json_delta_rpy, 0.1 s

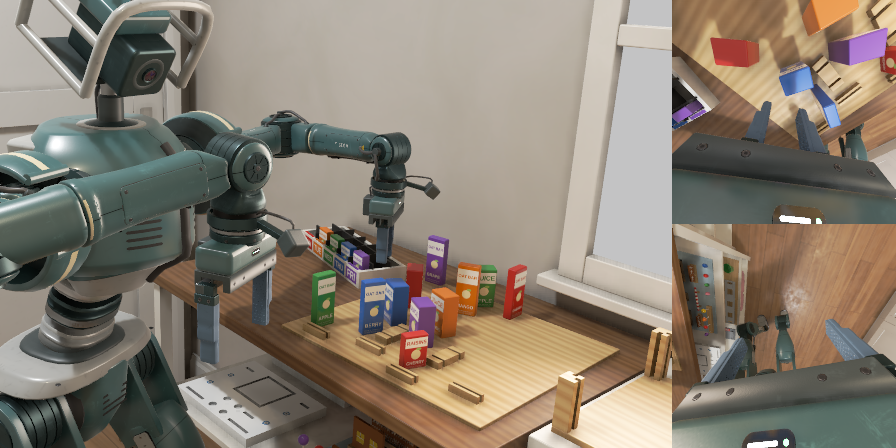R 364 -202 243, 0 0 -100, 0 -100 0, 110. L 328 439 144, 0 0 -100, 13 -99 0, 35. Base. Camera 798 -959 647, -36 88 -29, 92 39 4

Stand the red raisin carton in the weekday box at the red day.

{"left": {"position": {"x": 11.9, "y": -16.4, "z": 0.0}, "rotation": {"roll": 0.1, "pitch": 0.1, "yaw": 4.0}}}
